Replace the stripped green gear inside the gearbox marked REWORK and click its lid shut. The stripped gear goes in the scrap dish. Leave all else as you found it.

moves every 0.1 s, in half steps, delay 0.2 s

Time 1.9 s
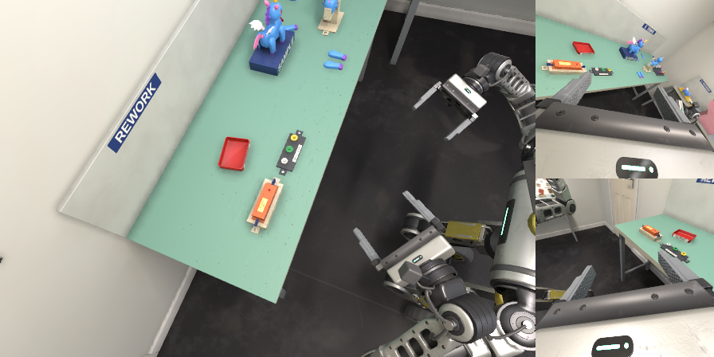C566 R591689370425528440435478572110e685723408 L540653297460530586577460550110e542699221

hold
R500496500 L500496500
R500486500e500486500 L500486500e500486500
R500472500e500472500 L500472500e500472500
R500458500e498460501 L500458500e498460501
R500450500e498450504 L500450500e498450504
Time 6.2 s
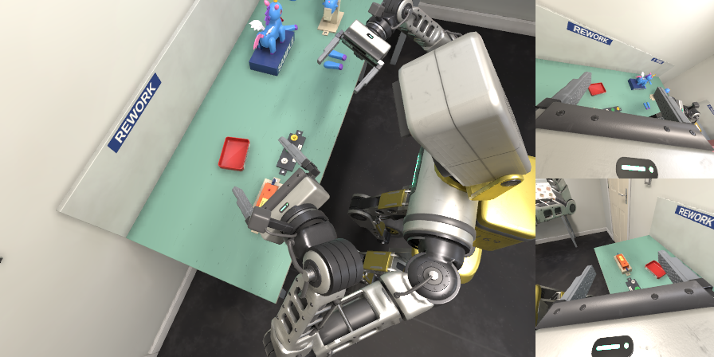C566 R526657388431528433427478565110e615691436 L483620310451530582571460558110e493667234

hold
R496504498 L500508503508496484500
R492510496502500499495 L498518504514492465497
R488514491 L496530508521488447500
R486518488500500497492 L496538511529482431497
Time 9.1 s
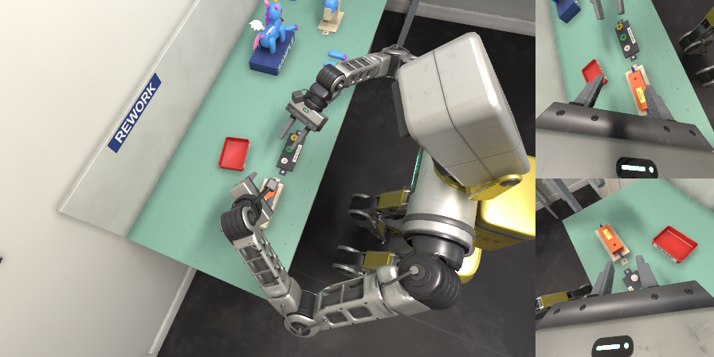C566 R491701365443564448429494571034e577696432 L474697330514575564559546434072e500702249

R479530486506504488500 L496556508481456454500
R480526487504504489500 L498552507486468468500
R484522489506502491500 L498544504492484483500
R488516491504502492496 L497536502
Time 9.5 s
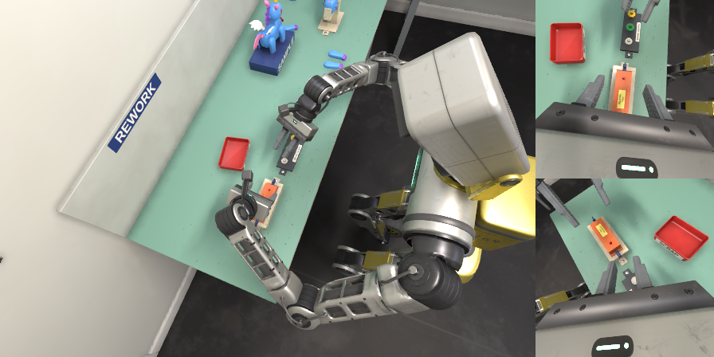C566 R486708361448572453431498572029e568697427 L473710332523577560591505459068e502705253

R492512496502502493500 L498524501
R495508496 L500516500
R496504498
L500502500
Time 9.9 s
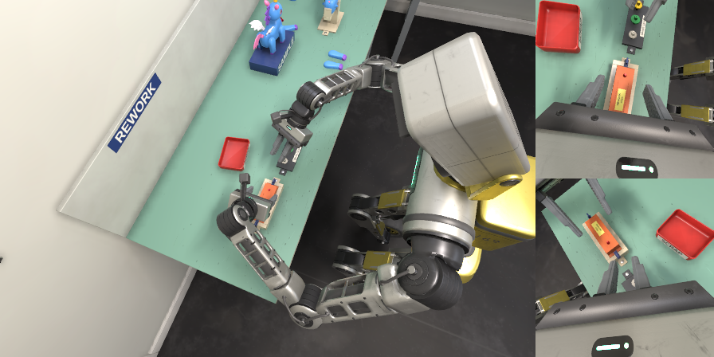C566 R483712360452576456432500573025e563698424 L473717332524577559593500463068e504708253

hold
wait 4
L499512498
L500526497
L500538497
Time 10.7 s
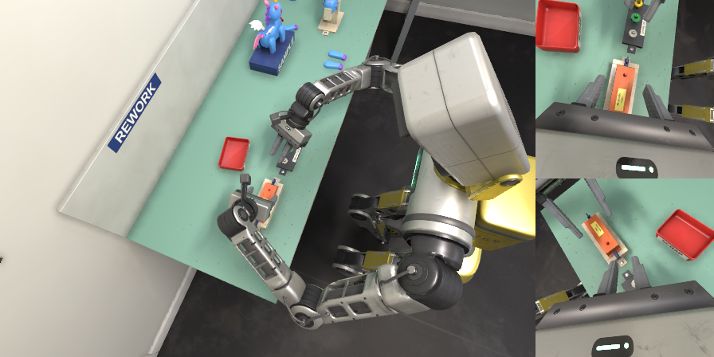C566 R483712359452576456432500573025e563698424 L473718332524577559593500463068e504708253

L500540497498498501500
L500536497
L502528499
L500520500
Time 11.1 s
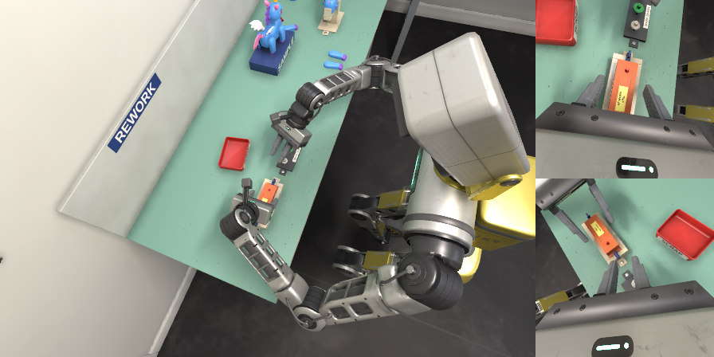C566 R483712359452576456432500573025e563698424 L473725332523578559593500464068e507711252

L498510501
hold
hold
L500500500500500500460
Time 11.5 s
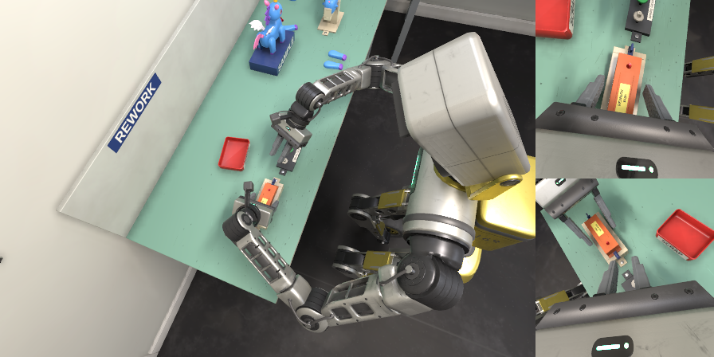C566 R483712359452576456432500573025e563698424 L473730332523578559593500464068e508712251

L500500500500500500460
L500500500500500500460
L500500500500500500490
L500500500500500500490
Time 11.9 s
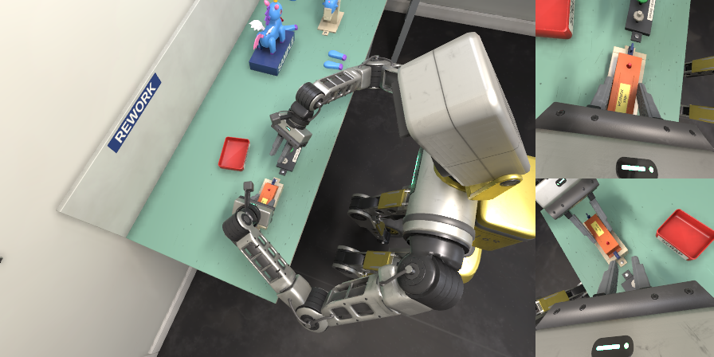C566 R483712359452576456432500573025e563698424 L473730332523578559593500464040e508712251

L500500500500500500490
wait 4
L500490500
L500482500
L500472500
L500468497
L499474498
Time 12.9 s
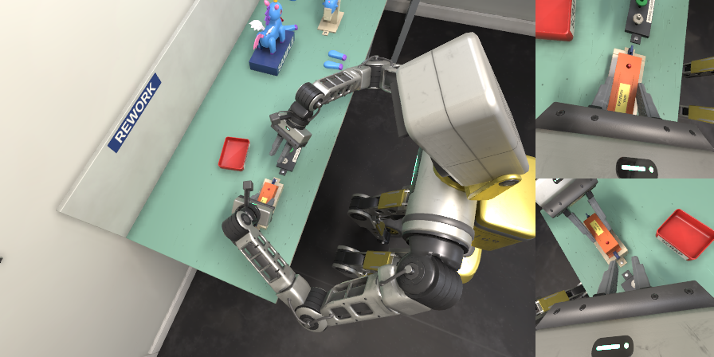C566 R483712359452576456432500573025e563698424 L473727332523577559593500464040e508712252

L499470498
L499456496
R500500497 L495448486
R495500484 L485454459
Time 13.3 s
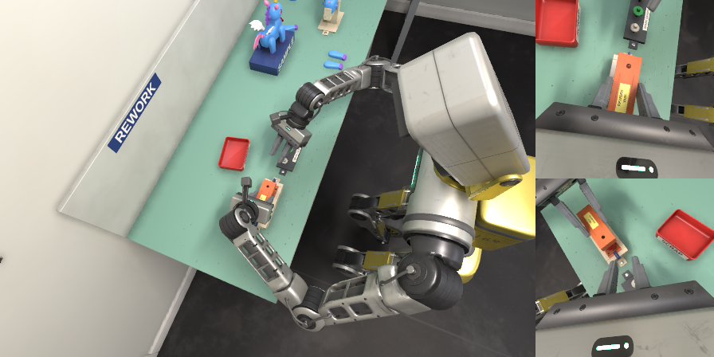C566 R483712359452576456432500573025e563698424 L473720332523578559593500464040e506709252

R488502467 L474464432e492472456
R478504444 L467480415e495464434
R472506426 L466494411e503468433
R473514423502500499500 L467502412e508478447
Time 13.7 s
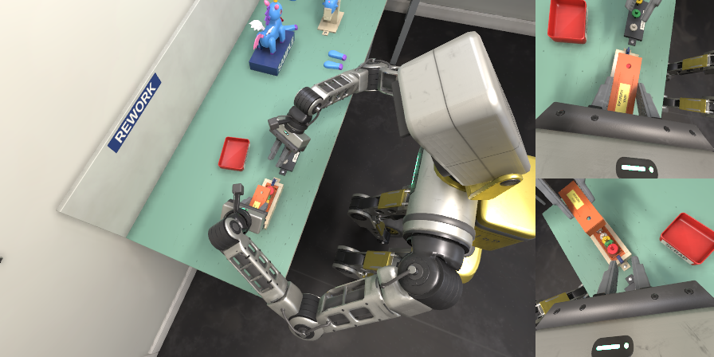C566 R481712354452576455432500573025e560698422 L469711321522578559593500464040e503704247

R475522434 L470502423e507476452
R485526459 L477500442e505472459
R494528485 L485500464e504480475
R498518497 L494500482
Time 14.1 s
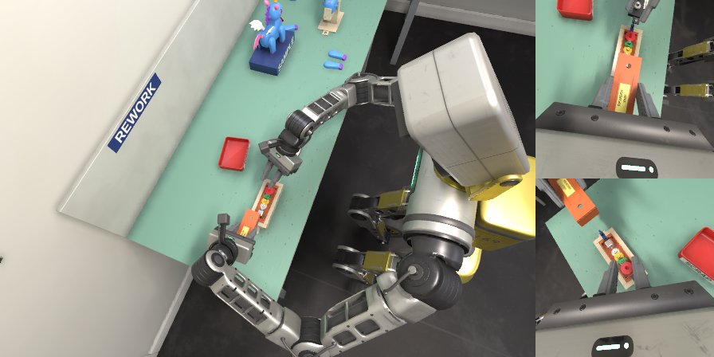C566 R475716339453576456432500573025e550700411 L462711303523578559593500464040e504698234

hold
R502500499
hold
hold
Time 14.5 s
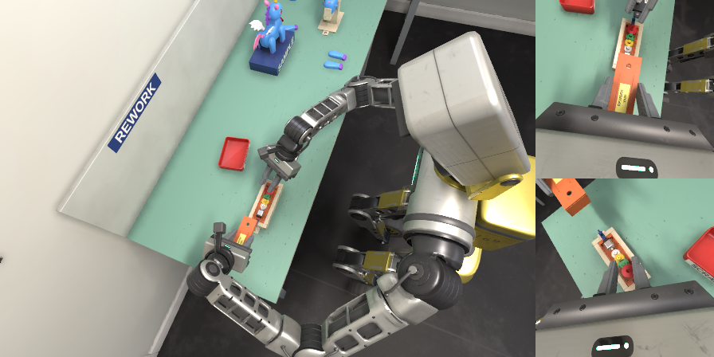C566 R474719338452576456432500573025e550701409 L460711299523578559593500464040e504695231

hold
hold
R501508502500508500500
R500516503500514500500
R500522503500516500500
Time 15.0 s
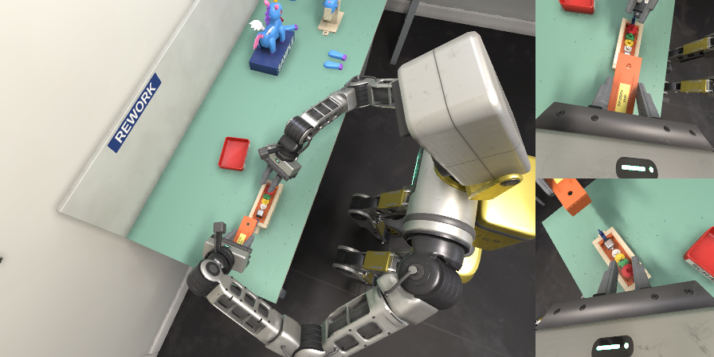C566 R475719338452576456433500574025e550702409 L460711299523578559593500464040e504695231

R501520502500514500500
R501518502500510500500
R500516500
R500512500
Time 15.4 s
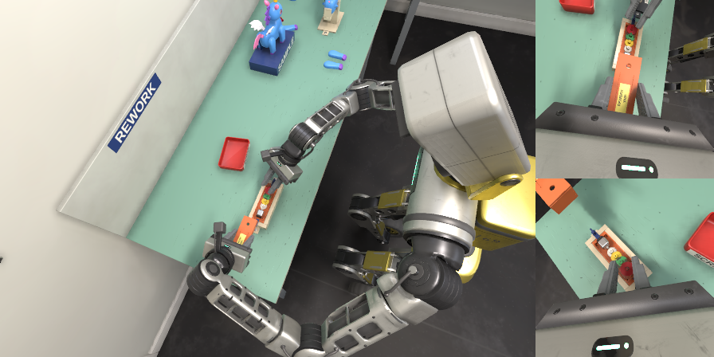C566 R475724339448576462441500581025e552704408 L460711299523578559593500464040e504695231

R500508500
hold
hold
R500500500500500500475
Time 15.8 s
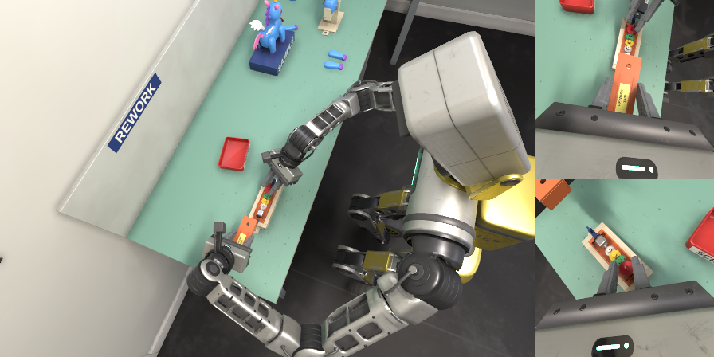C566 R475726339447576462442500581025e553706408 L460711299523578559593500464040e504695231

hold
hold
hold
hold
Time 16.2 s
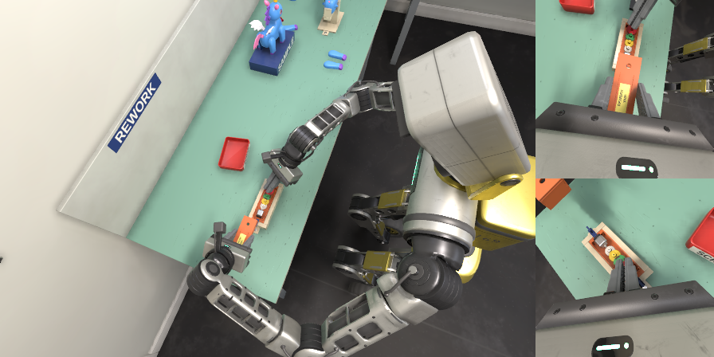C566 R475726339447576462442500581004e553706408 L460711299523578559593500464040e504695231

hold
R500488500
R504478499
R518472494500496500500
R535474486500492500500
R558486477500488500500
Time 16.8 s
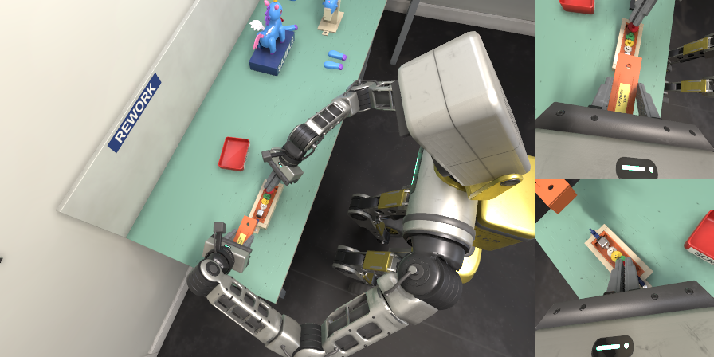C566 R476723338447576462442500581004e552705408 L460711299523578559593500464040e504695231

R573506471500484500500
R564536475500486500500
R542560483499492498500
R520562493499496498500
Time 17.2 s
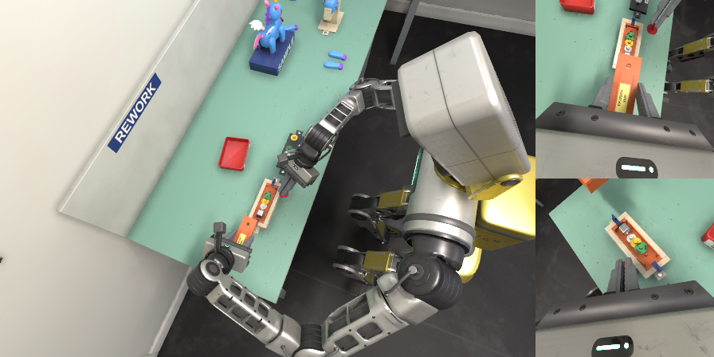C566 R489722333451576457434500575004e555706410 L460711299523578559593500464040e504695231

R506548498
R500530500
R498514501
R500506500
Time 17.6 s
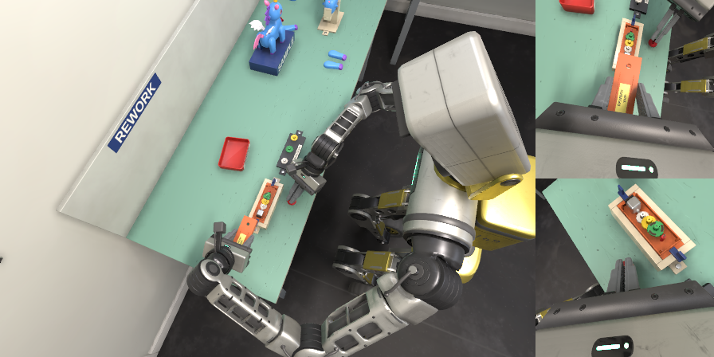C566 R493734331453576456432500573004e561711411 L460711299523578559593500464040e504695231

hold
hold
R500500500500500500522
hold
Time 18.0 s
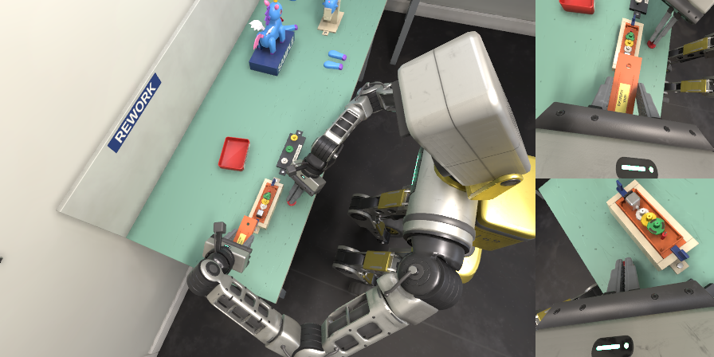C566 R493735332452576456432500573004e562711411 L460711299523578559593500464040e504695231

hold
hold
R500496500
R500484500
R498466501
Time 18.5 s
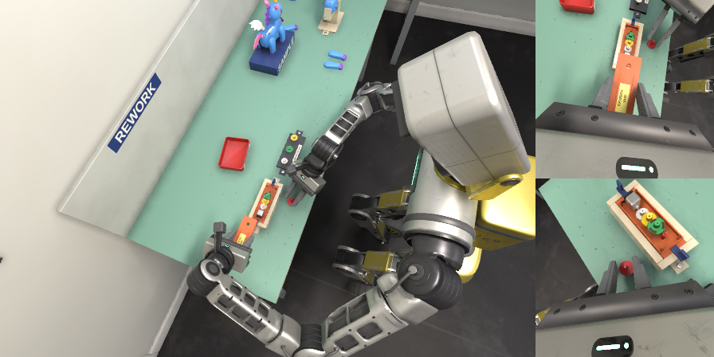C566 R493735331453576456432500573026e562711411 L460711299523578559593500464040e504695231

R493446500
R483436500500498500500
R462448503500494500500
R440468507500490500500
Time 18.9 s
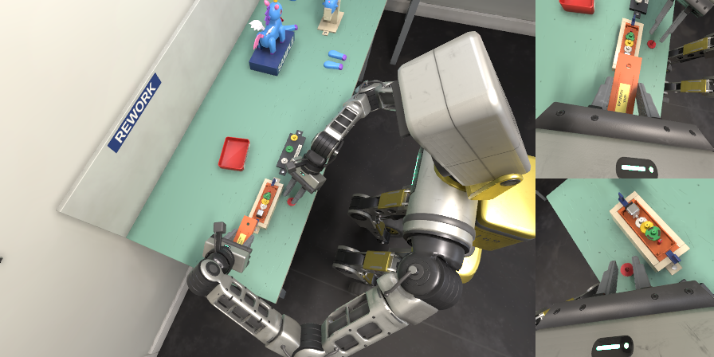C566 R492728332452576456432500573026e559709411 L460711299523578559593500464040e504695231

R429492508500488500500
R429508508498490501500
R452524506498494501500
R478532504
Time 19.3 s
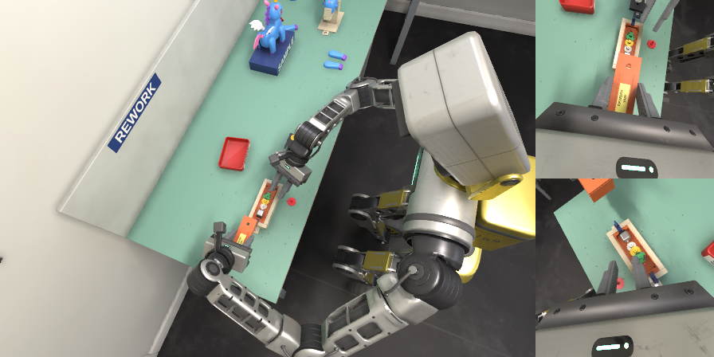C566 R480720333456576453427500569026e551703409 L460711299523578559593500464040e504695231

R494530502
R498520501
R500514500
R500510500
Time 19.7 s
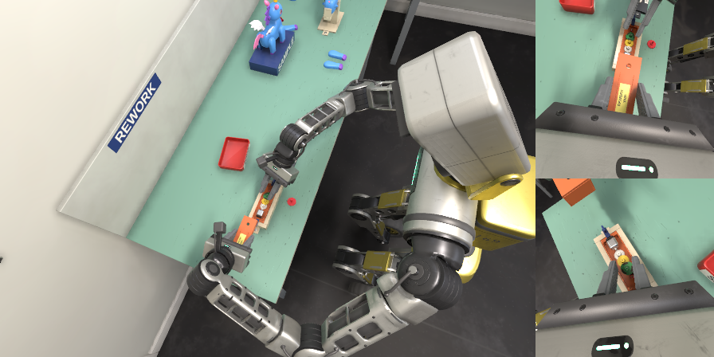C566 R474726334457576451425501567026e550703407 L460711299523578559593500464040e504695231

hold
R500502500500498500500
R500500500500498500474
hold
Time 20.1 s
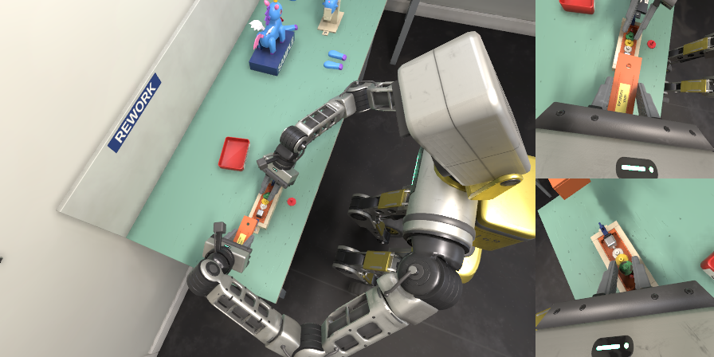C566 R473728334456576451425500567026e550704407 L460711299523578559593500464040e504695231

hold
hold
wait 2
R500496500
R500490500
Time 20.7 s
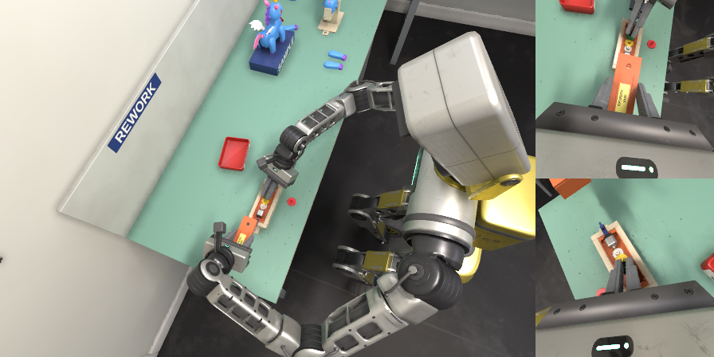C566 R473728334457576451425500566007e550704407 L460711299523578559593500464040e504695231

R500482500
R500474503
R491462512500504500500
R480456527500508500500
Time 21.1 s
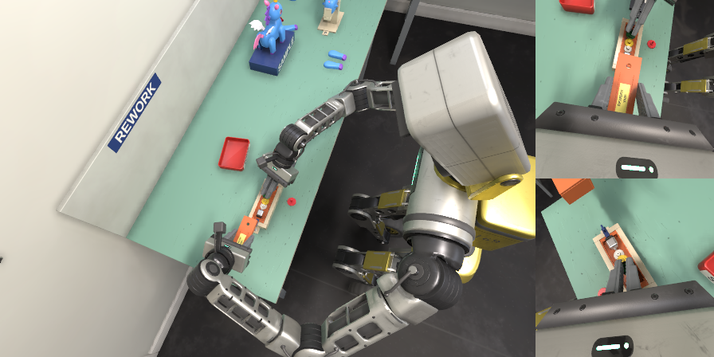C566 R473726334457576451425500566007e550703407 L460711299523578559593500464040e504695231

R461468554500514500500
R441482579498522501500
R434492589498526504500
R432498593500526503500
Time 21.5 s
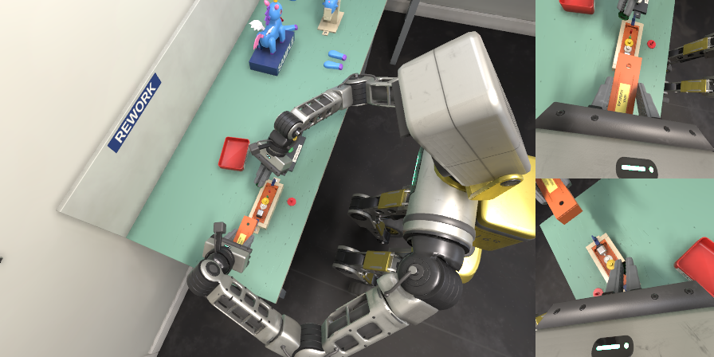C566 R467718343453575454431500572007e548699409 L460711299523578559593500464040e504695231

R432500593500526503500
R432500593500526503500
R437510587500524503500
R448518574498520501500
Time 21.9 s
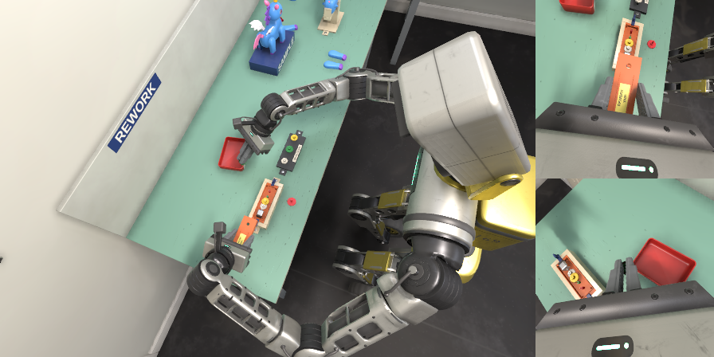C566 R452717363443574464446500584007e547695412 L460711299523578559593500464040e504695231

R467528547498512501500
R486532521501506502500
R496522505
hold
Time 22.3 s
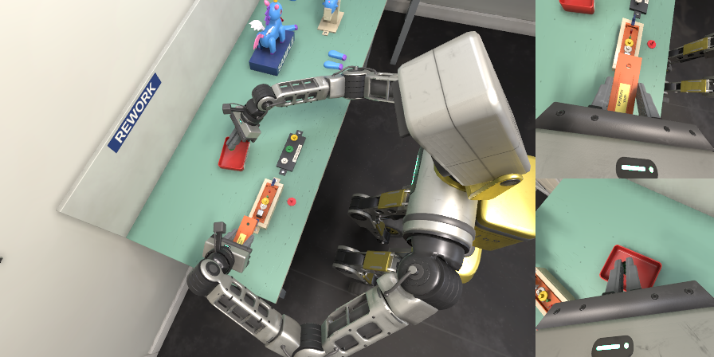C566 R443722377439573470457501590007e545694411 L460711299523578559593500464040e504695231

hold
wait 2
R500512500
R500526500
R500536500
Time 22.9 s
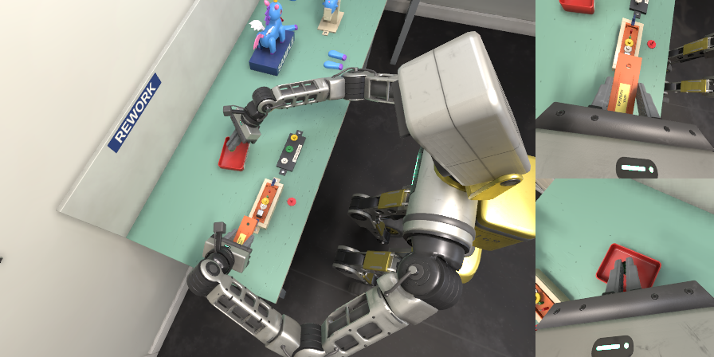C566 R443724377438573471457500590007e546694411 L460711299523578559593500464040e504695231

R500538500
R500534500
R500528500
R502518499
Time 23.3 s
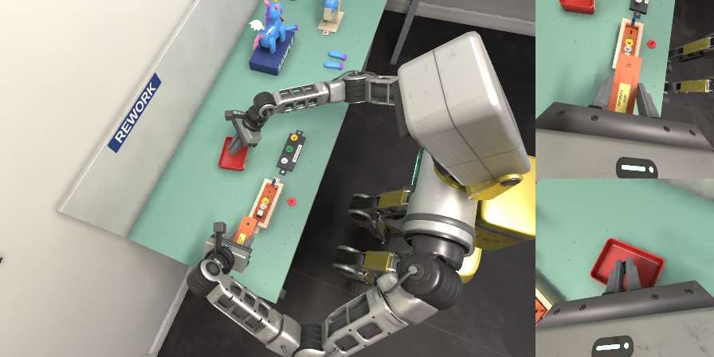C566 R443731377438573471457500590007e546697409 L460711299523578559593500464040e504695231

R502510499500500500514
R500504500
hold
hold
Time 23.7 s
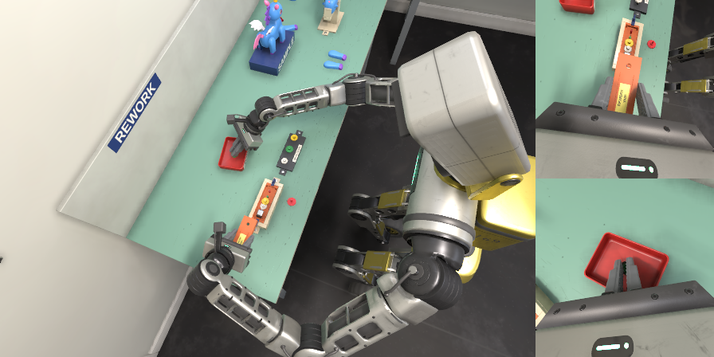C566 R443735377438573471457500590020e547699409 L460711299523578559593500464040e504695231

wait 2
R500480500
R502458499
R513436500500498500500
R531428502499496498500
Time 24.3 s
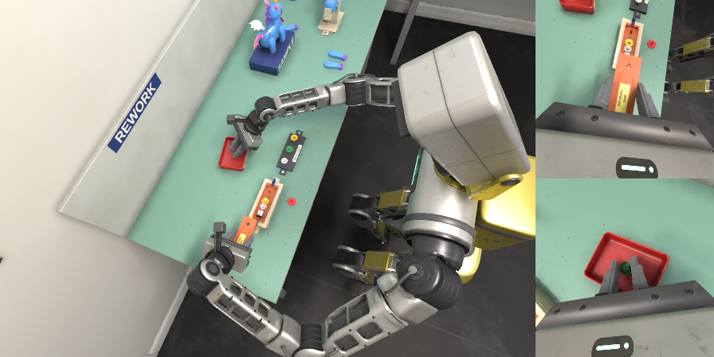C566 R443734377438573471457500590021e547698409 L460711299523578559593500464040e504695231

R562442503500492497500
R590470503502488496503e554510549
R602490503500486497500
R606498501500486497500
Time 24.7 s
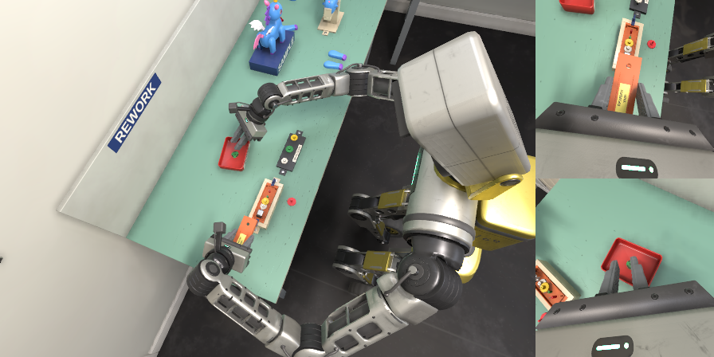C566 R450720377440574469454500589021e550695416 L460711299523578559593500464040e504695231

R608502501502484496500
R608504501502484496500
R601510502500486497500
R587518503500488497500
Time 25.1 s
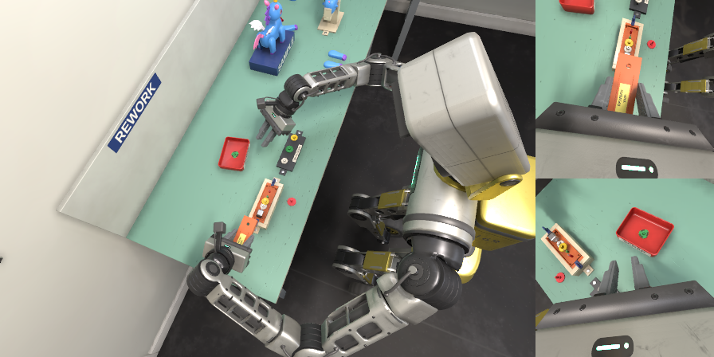C566 R473718378445575464445499584024e566697427 L460711299523578559593500464040e504696231

R556526501500492497500
R524528499
R509520498499498498500
hold
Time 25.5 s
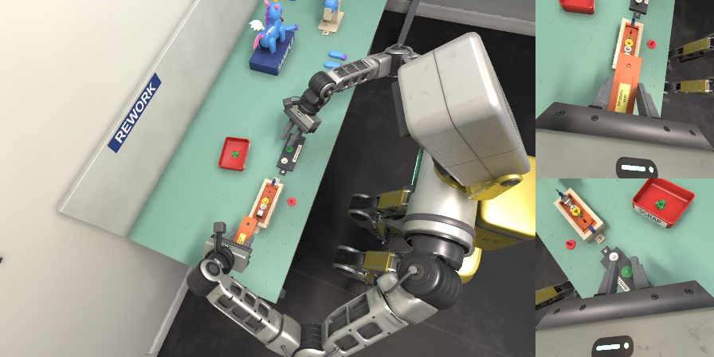C566 R491721378449576461439500579024e581696433 L460711299523578559593500464040e504696231

hold
hold
hold
hold
hold
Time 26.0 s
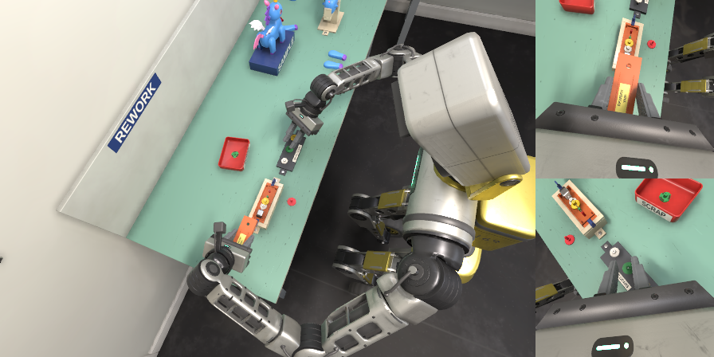C566 R492724378450577460438500579024e582697433 L460711299523578559593500464040e504696231

R497508500
R496518498
R496524498
R497524500
R500522500
R500516500
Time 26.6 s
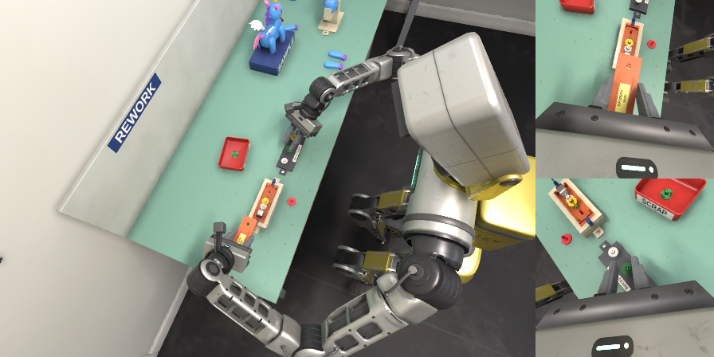C566 R492727378450576460438500578024e582698432 L460711299523578559593500464040e504696231

R500510500
R500508500
hold
hold
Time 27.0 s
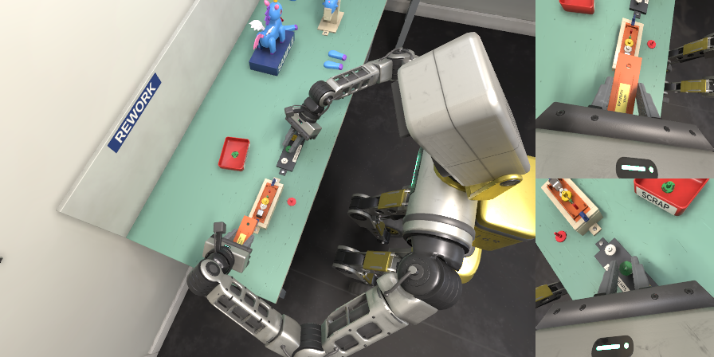C566 R491731378450576460438500579024e583699432 L460711299523578559593500464040e504696231

R500500500500500500476
hold
hold
R500500500
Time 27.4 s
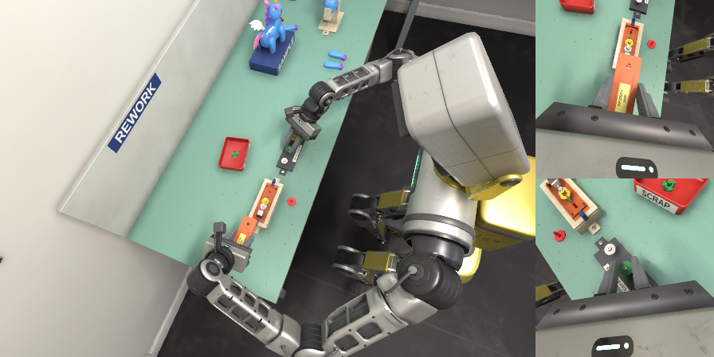C566 R491731378450576460438500578010e583699432 L460711299523578559593500464040e504696231

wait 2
R500494500
R500490500
R500482500
R499474498
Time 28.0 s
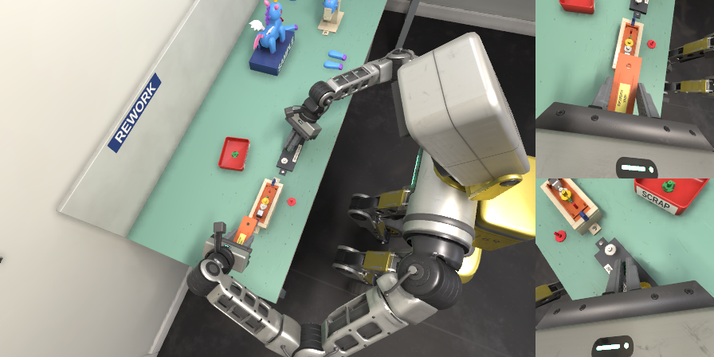C566 R491731378450576460438500579007e583699432 L460711299523578559593500464040e504696231

R497460492
R492448479500496500500
R480454450500492500500
R470468423500488500500
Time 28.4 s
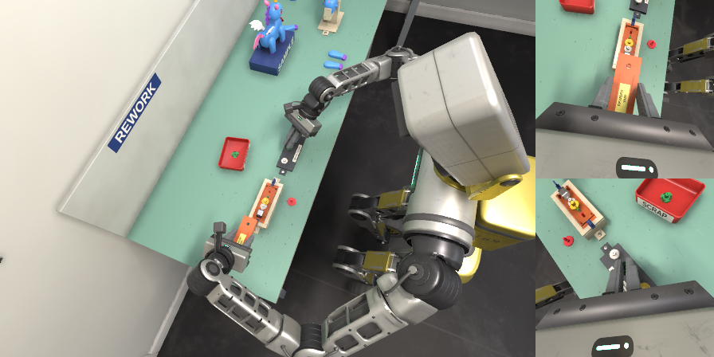C566 R491724376450576460438500578007e581698432 L460711299523578559593500464040e504696231

R461484407500486500500
R459496401500486500500
R459500398500486500500
R460502400500486500500
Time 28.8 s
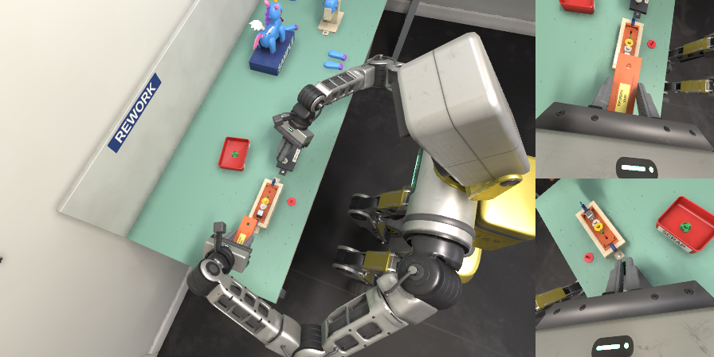C566 R484718359454577455431501572007e566699426 L460711299523578559593500464040e504696231

R465510409500488503500
R470520423498490501500
R481528452500494500500
R493532480500496500500
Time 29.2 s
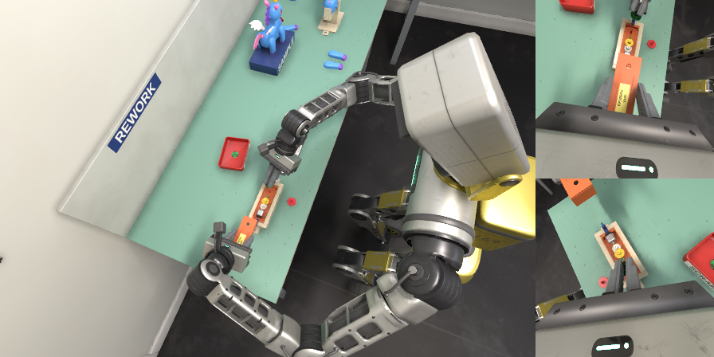C566 R475719338459577451424500565007e551700412 L460711299523578559593500464040e504696231

R500522497
hold
hold
R498500501
